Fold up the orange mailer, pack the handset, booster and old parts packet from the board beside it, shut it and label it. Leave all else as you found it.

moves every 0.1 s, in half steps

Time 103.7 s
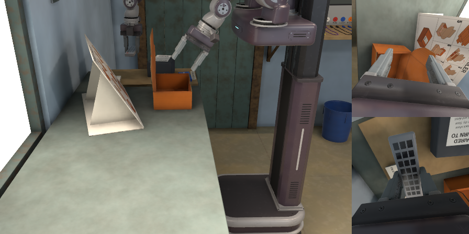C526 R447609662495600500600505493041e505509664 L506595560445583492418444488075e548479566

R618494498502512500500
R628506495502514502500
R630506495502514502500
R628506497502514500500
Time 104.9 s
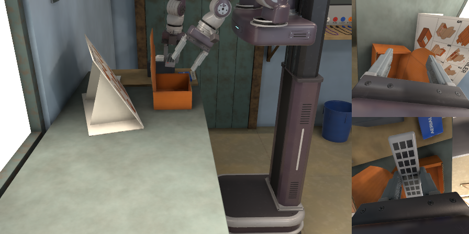C526 R493614632488599503599512493041e521492637 L506595559445583491418444488075e548479566

R490514380496486504500
R484526383496490504500
R480534393496494504500
R489524435
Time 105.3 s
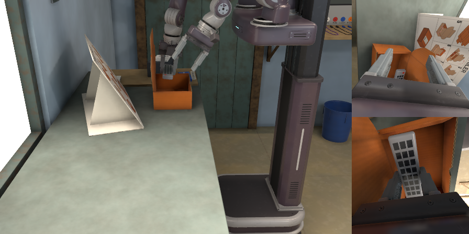C526 R489619603485599501599515502041e523501622 L506595559445583491418444488075e548479566

R497506480
hold
hold
R502498502
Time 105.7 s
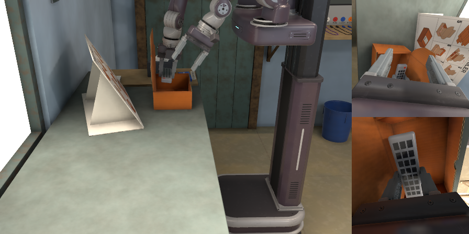C526 R489620600485599499599515502041e523503621 L506595559445583492418444488075e548479566

hold
R500516500
R498548502500498500500
R496570502
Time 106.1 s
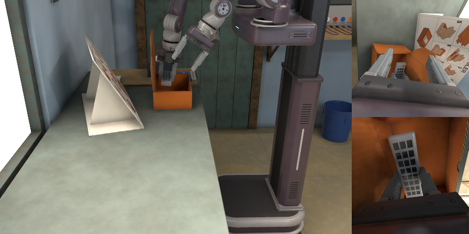C526 R488626600485599500599515503041e522507620 L506595559445583492418444488075e548479566

R494574502
R492562500
R494544500
R498528502
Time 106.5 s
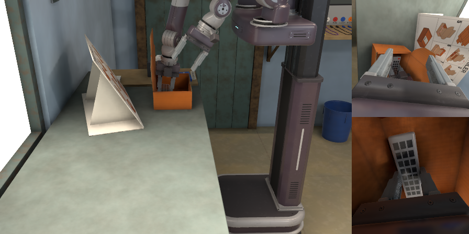C526 R487640600485599500599515503041e519520618 L506595559445583492418444488075e548479566

R500516502
R500508502498500502510
R500504502500500500505
R502500502500500500500
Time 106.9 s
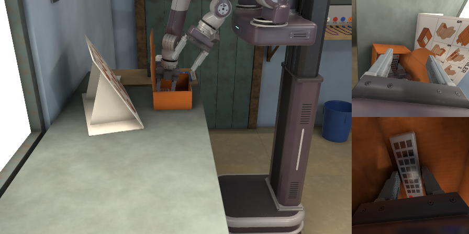C526 R486642600485599499599515503046e518523618 L506595559445583492418444488075e548479566

hold
hold
hold
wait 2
R512446501496500496500
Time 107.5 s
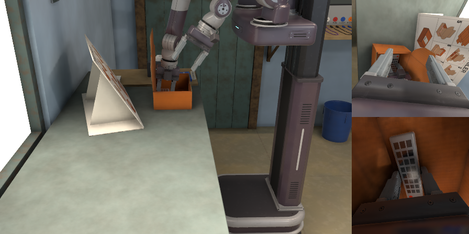C526 R486642600485599499599515503046e518523618 L506595559445583492418444488075e548479566

R522396505492500492503
R527394525492498492500
R533418548496496492508
R534448578502492494500
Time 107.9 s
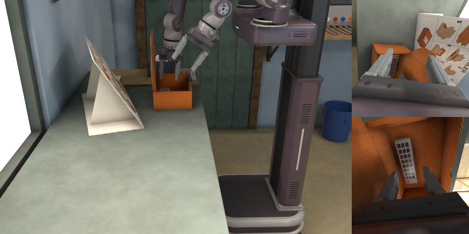C526 R492622605490599494599511504054e521502625 L506595559445583492418444488075e548479566

R538474604504490494506
R540488618506492492500
R541492622508492492506
R541494624506494494500
